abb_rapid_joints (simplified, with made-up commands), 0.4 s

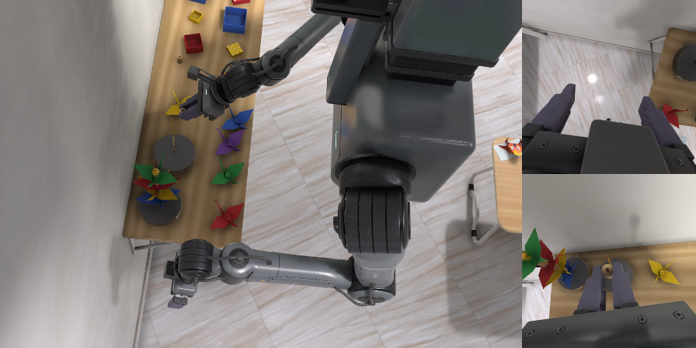R joints -9 40 -43 120 18 -58 -145, 402 -178 1064, 64 6 -77, 9 -100 0, 15. L joints -19 -1 1 116 1 -86 -2, 364 250 1029, 21 0 -98, 0 -100 0, 94. Torso joints 706. Base. Camera 284 612 2484, -5 -41 -91, -99 -8 10
T_ROB_R: MoveAbsJ [-8.6,39.7,-43.3,120.5,18.3,-57.7,-144.9], v10, fine, tool0;
T_ROB_R: g_MoveTo 15.3;
T_ROB_L: MoveAbsJ [-19.0,-0.7,0.8,116.5,1.3,-85.6,-2.3], v10, fine, tool0;
T_ROB_L: g_MoveTo 94.0;
Set_torso [705.6];
Set_base [0.0,0.0,0.0];

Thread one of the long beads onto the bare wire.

T_ROB_R: MoveAbsJ [-6.6,37.8,-41.1,117.8,13.1,-57.9,-142.4], v30, fine, tool0;
T_ROB_R: g_MoveTo 11.4;
Set_base [0.0,-0.2,0.0];
